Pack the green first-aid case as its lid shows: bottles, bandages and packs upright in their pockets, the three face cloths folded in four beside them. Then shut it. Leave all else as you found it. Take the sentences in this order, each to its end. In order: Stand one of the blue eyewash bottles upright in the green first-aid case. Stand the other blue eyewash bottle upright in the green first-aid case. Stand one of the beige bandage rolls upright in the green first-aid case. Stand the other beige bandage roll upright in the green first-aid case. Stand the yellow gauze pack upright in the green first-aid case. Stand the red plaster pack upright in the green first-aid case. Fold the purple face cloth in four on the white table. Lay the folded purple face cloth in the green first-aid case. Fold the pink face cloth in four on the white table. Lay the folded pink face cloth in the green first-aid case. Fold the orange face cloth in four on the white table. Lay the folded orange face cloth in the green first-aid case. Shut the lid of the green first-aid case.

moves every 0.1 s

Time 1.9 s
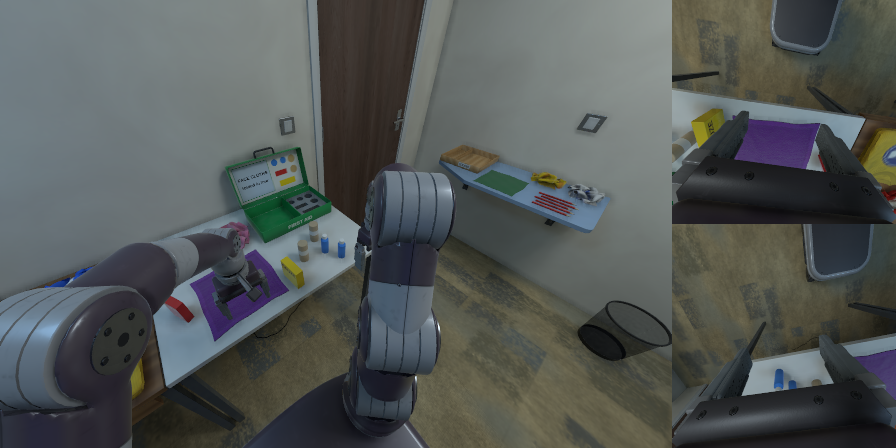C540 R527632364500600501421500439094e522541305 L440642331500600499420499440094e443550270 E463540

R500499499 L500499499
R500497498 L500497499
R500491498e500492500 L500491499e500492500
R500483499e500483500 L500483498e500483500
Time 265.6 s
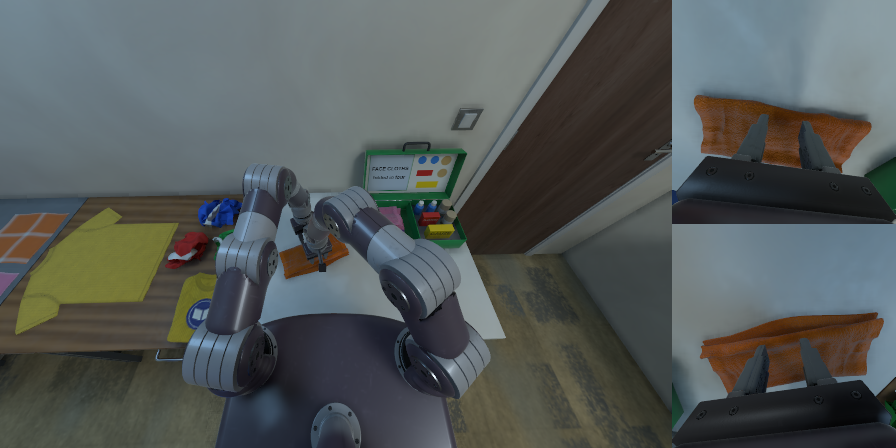C554 R482700352495599511409500458044e507585316 L471702372504599490591501542044e463587338 E500554

R501507499 L500507499
R500509499 L500509499
R500510499 L500510499
R501510499 L500509498
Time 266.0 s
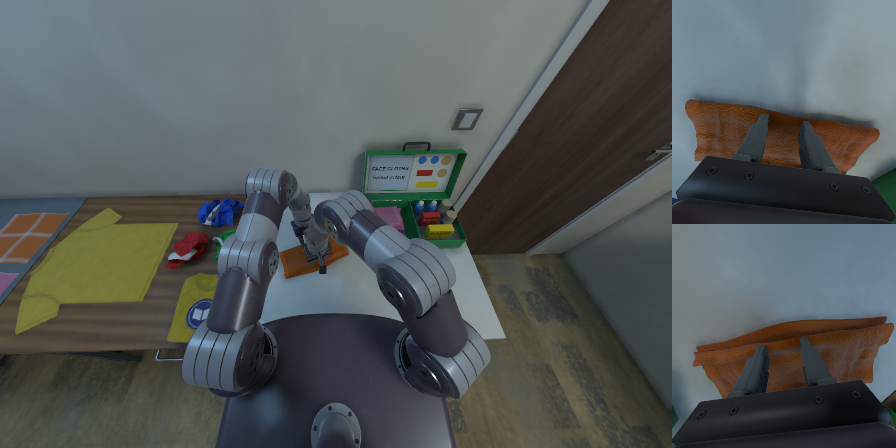C555 R482705352495599511409500458044e506588316 L470706372504599489591501542044e463591338 E500554

R501509499 L500509498
R500509499 L501509499
R500508499 L501509499
R500505499 L500505499
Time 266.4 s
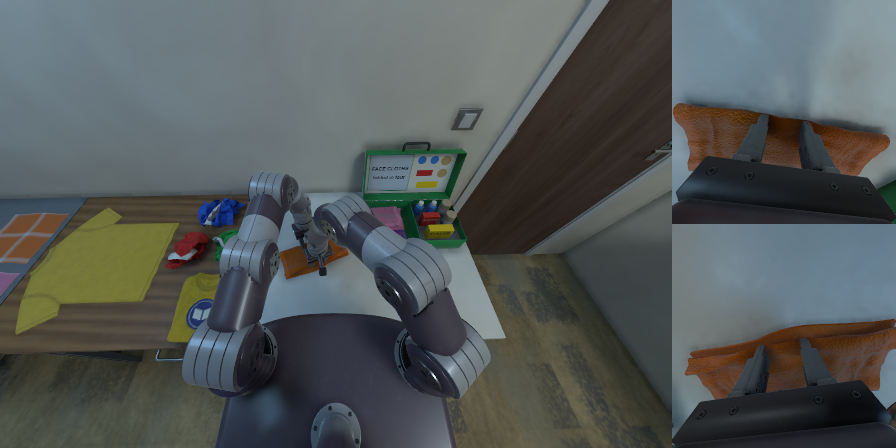C554 R482708353495599511409500458044e506591318 L470710372504599490591501542044e463594340 E500554

hold
hold
hold
R501503499500500500496 L500502499500500500496
hold
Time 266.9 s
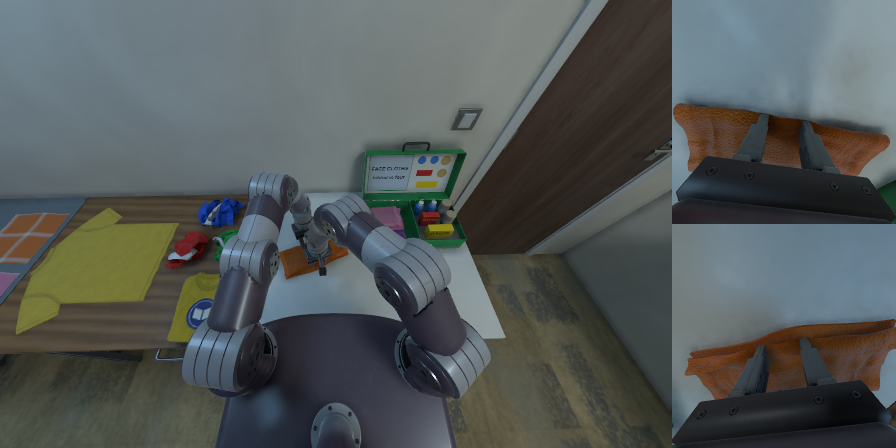C554 R482708353495599511409500458042e506591318 L470710372504599490591500542040e463594340 E500554

R500503499500500500496 L500502499500500500496
R501503499500500500496
R501503499500500500496 L500502499500500500496
R501503498499500499496
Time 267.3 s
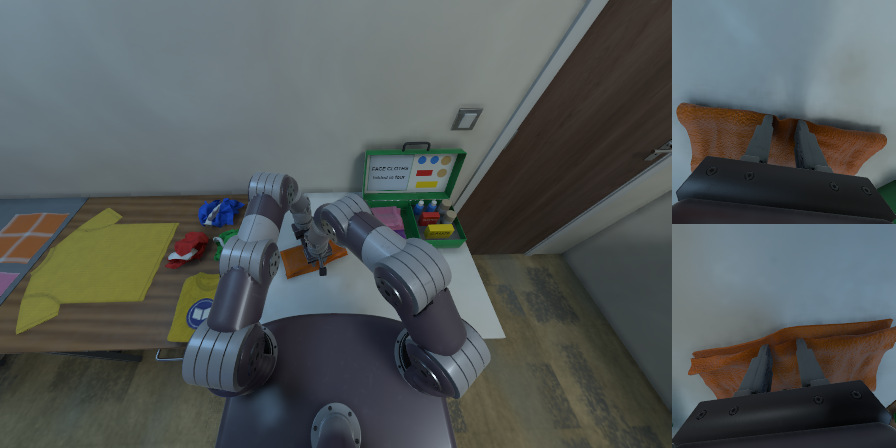C554 R482708353494599512409500458035e506591318 L470710372505599490591500542032e463594340 E500554

R501503498499500499496 L500502499500500501496
R501503499500500500496
R501503499500500500496 L500502499500500500496
R501503499500501500496
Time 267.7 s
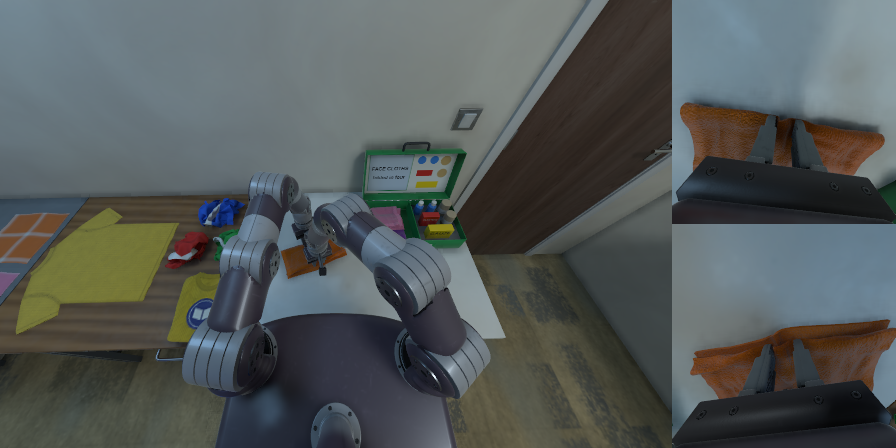C554 R481708353495599512409500458028e505591318 L470710372504599490591501542025e463594340 E500554

R501503498500501500496 L500502499499500500496
R502503498499500500496
R502503498499500499496 L500502499500500500496
R502503499500500499496
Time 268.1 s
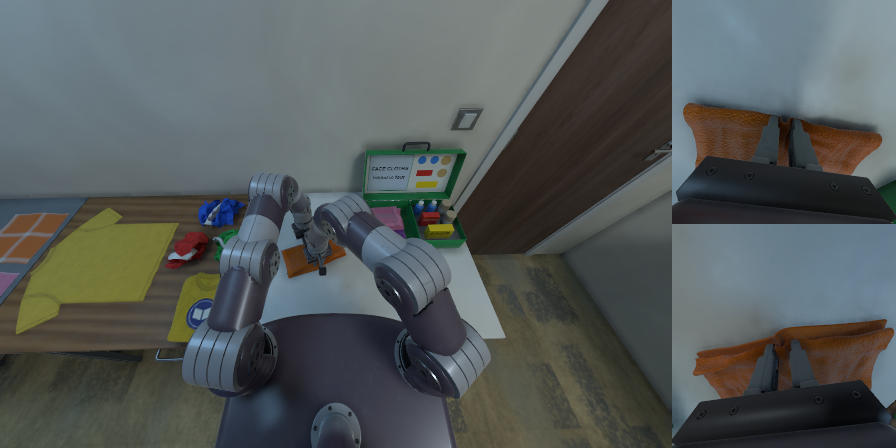C554 R481708353495599511409500459021e506591318 L470710372504599489591501542019e463595340 E500554

R501503498500500500496 L500502498500500500496
R501503498500500500496
R501503499499500500496 L500502499500500501496
hold
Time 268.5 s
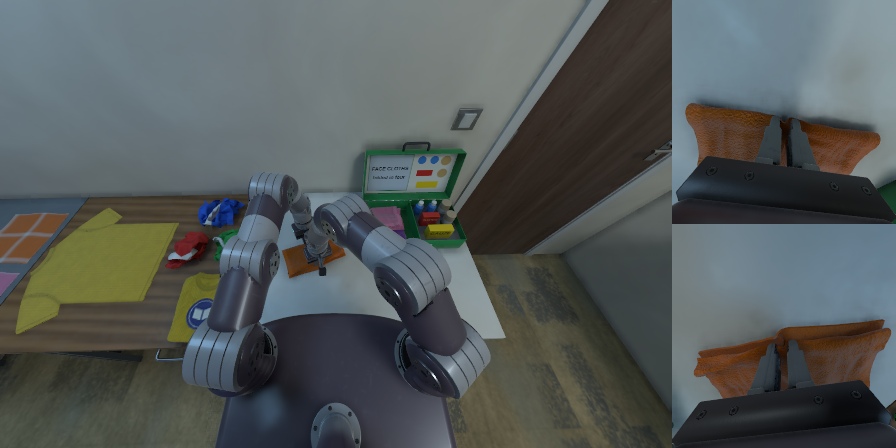C554 R481708353494599511409500458015e506591318 L470710372504599490591501542014e463595340 E500554

R501503498500500499496 L500502499500500500496
hold
R501503498500500500496 L500501499500500500497
L500502499500500500497
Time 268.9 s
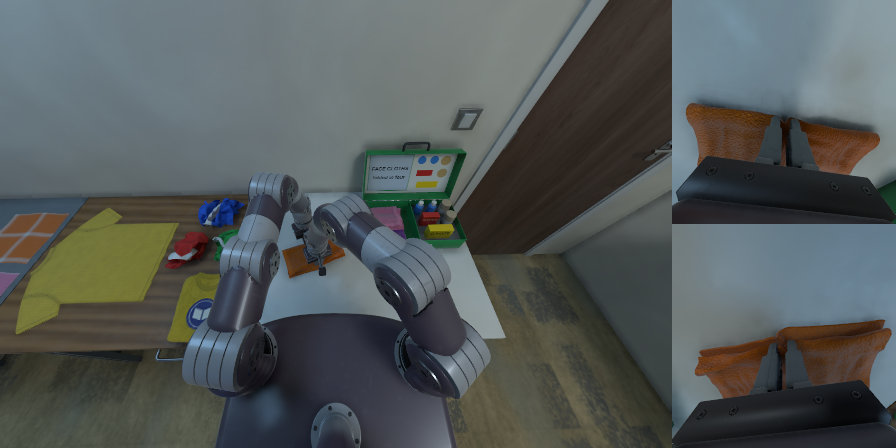C554 R481708353495599512409500458012e505591318 L470710372504599490591501542013e463595340 E500554

L500502499500500500506
hold
R502503498499500499497
hold
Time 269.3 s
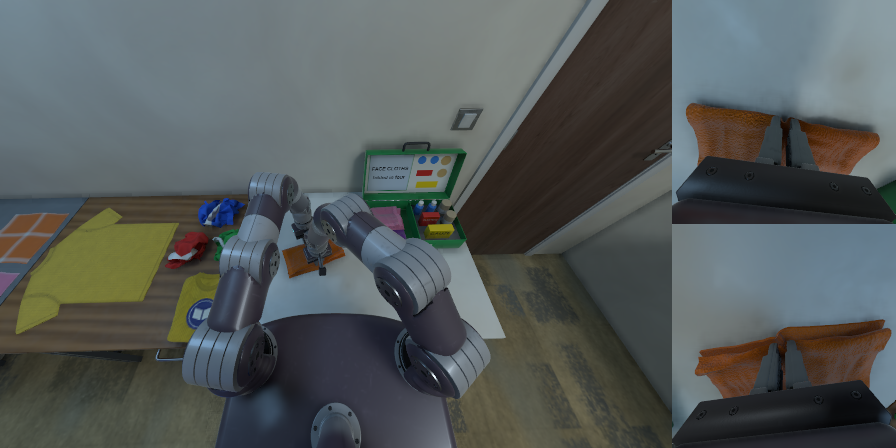C554 R481708353495599512409500458011e506591318 L470710372504599490591501542013e463595340 E500554

R501503498499500500497
hold
hold
hold
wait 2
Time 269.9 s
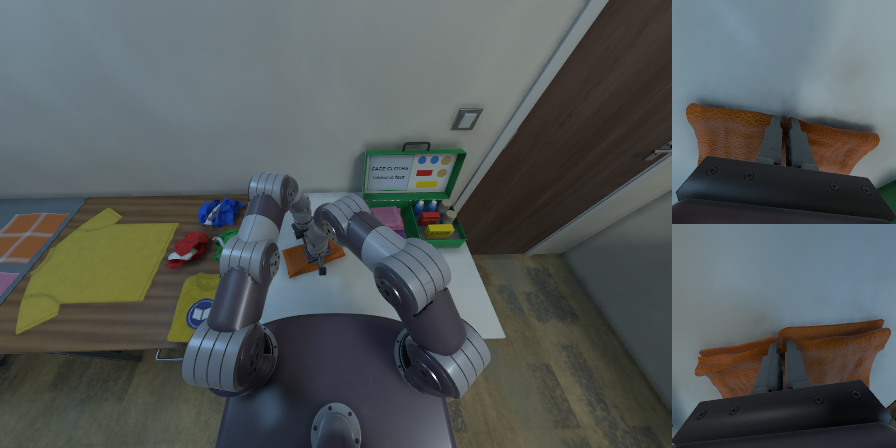C554 R481708353494599511409500458011e506591318 L470710372504599490591501542013e463595340 E500554

R502489498 L500487499
R502475498 L500473499
R501467498 L501464499500500500506
R500463498 L501461498
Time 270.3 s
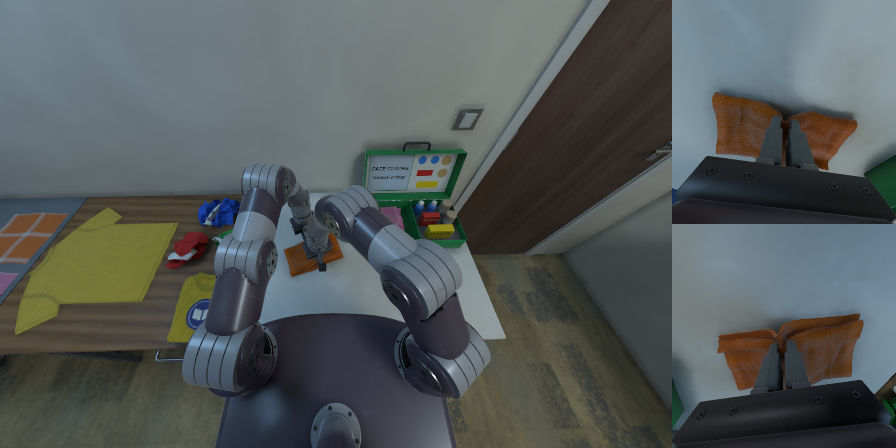C555 R482697352494599511409500458010e507584315 L471699371505599490591500542012e463586337 E500554

R500460498 L501459498
R501459499 L501458499
R502460500500499499500 L501458500500499500500
R502461501500498499500 L500459500500497500500
